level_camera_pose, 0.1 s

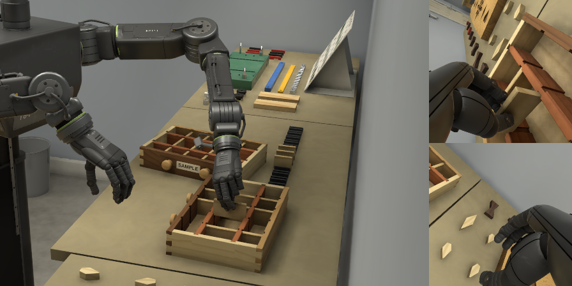R -167 503 996, 0 100 0, 97 0 -24, 39, tips 13 14 104, 18 65 106, 3 65 105, -10 65 103, -23 67 91. L 61 641 1226, 32 93 -16, 26 8 96, 3, tips 12 -31 104, 20 -46 105, 5 -47 105, -8 -36 47, -18 -35 43. Base. Camera 720, 2 38 93, 100 -4 0
R458626499500600500597500476039t500500500i500500500m500500500r500500500l500500500 L515660556532593484526508596003t500500500i500500500m500500500r500500500l500500500 B500500500

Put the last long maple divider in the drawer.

Rm500499500 L515661556532593484526508596000t502486495i498508497m500508496r500501500l500501501
